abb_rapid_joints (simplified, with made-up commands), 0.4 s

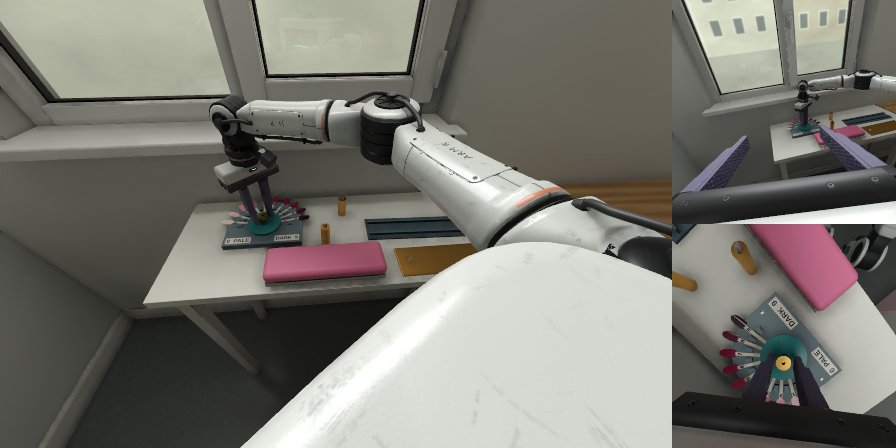R joints 92 21 -96 54 -85 87 -153, 608 -184 52, 0 1 -100, -10 99 1, 35. L joints 26 53 48 143 -71 94 17, 327 237 367, 70 -64 -33, -67 -74 2, 128. Torso joints 275. Base. Head -40 45. Camera 133 -52 467, 55 -45 -71, -64 -77 0
T_ROB_R: MoveAbsJ [91.6,21.0,-95.6,54.4,-85.4,86.6,-152.5], v10, fine, tool0;
T_ROB_R: g_MoveTo 35.2;
T_ROB_L: MoveAbsJ [25.8,52.6,47.6,143.4,-70.6,93.8,17.1], v10, fine, tool0;
T_ROB_L: g_MoveTo 128.0;
Set_torso [274.8];
Set_base [0.0,0.0,0.0];
Set_head [-39.6,44.9];

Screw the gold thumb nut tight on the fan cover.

T_ROB_R: MoveAbsJ [91.7,21.2,-95.8,55.2,-85.7,86.4,-151.9], v10, fine, tool0;
T_ROB_R: g_MoveTo 0.2;
Set_base [-0.1,0.1,0.0];
Set_head [-39.5,44.8];
